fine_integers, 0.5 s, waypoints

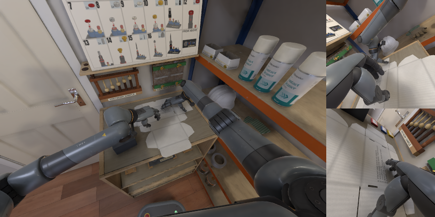R 698 -165 16, 5 -1 -100, 26 97 1, 96, tips 20 -31 113, 33 140 100, 6 141 112, -19 121 110. L 509 -1 149, 18 -25 -95, -55 78 -31, 40, tips 16 -18 124, 26 -75 124, 6 -75 124, -13 -40 67. Base. Head -7 47. Camera 129 -10 653, 68 -8 -73, -12 -99 0
69795,-16459,1557,4018,30664,0,9600,1952,-3090,11312,3294,13976,9984,560,14067,11208,-1949,12092,10983,50932,-97,14860,-9122,28718,-4558,3986,1632,-1838,12352,2606,-7456,12434,560,-7491,12410,-1310,-4026,6716,0,0,0,-1212,8193

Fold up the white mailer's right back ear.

69738,-16447,907,4015,30667,-136,9600,1954,-3088,11346,3343,13979,9958,560,14031,11230,-1987,12890,10785,50963,-85,14849,-9125,28720,-4555,3994,1615,-1819,12355,2599,-7479,12437,560,-7512,12416,-1313,-3953,6666,-6,0,-1,-1212,8193
